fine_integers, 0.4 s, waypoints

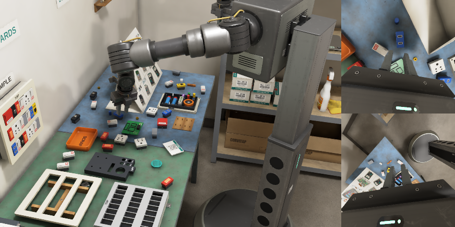R 400 -254 326, 0 0 -100, -100 7 0, 17. L 562 310 65, 24 -7 -97, -34 -94 -1, 29. Base. Camera -475 1345 1045, 49 -66 -56, -80 -60 2
40042,-25433,32559,21412,-22988,41,1657,56170,31022,6542,30419,-5334,3899,2875,0,0,0

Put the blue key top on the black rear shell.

39991,-25547,32561,21432,-22990,32,1657,63772,30241,6142,30441,-3796,4420,2875,82,0,-6
